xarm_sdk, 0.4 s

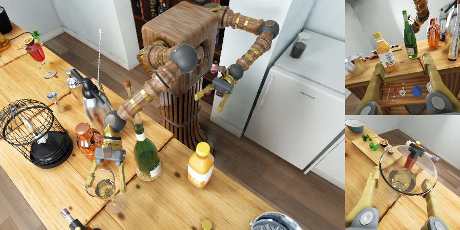R 323 -744 1148, 44 -73 -52, -85 -52 0, 100. L 375 -263 1161, 3 -100 -3, -100 -3 0, 90. Camera 665 -781 1828, -42 45 -79, 76 65 -4
right.set_servo_cartesian([323.3, -743.9, 1147.6, -179.8, -58.5, -58.8])
right.set_gripper_position(848)
left.set_servo_cartesian([375.5, -263.4, 1160.5, -179.9, -88.3, -88.3])
left.set_gripper_position(766)

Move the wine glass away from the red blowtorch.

right.set_servo_cartesian([299.9, -709.0, 1209.4, -180.0, -58.5, -58.1])
left.set_servo_cartesian([375.0, -263.0, 1160.6, -179.3, -88.2, -88.8])
